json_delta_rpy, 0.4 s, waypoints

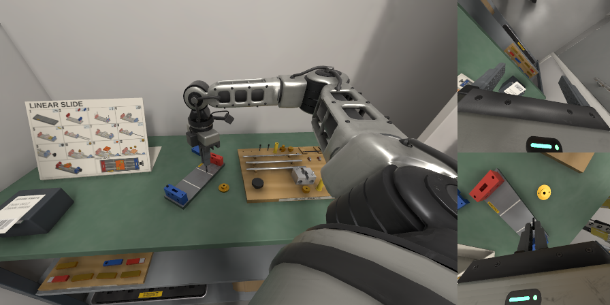R 443 -271 129, 0 0 -100, -100 10 0, 7. L 420 262 301, 0 0 -100, 0 100 0, 110. Base. Head -43 36. Camera 104 -60 446, 59 -55 -59, -68 -73 0

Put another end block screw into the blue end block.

{"right": {"position": {"x": -12.1, "y": 122.3, "z": -12.5}, "rotation": {"roll": 0.0, "pitch": -0.1, "yaw": 22.4}, "grip": 0.00}, "left": {"position": {"x": -0.2, "y": 0.0, "z": 0.0}}, "base": {"forward": -0.1, "left": 0.0, "turn_left": 0.0}}
